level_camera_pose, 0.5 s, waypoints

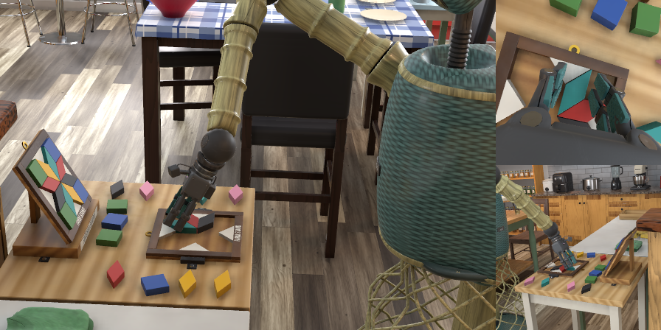R -152 975 1754, -46 89 1, 3 0 100, 49. Camera 1021, 1 42 91, 100 -3 0
R462744688454589501503500600049

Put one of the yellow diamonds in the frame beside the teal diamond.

R462740688454589500502501600050
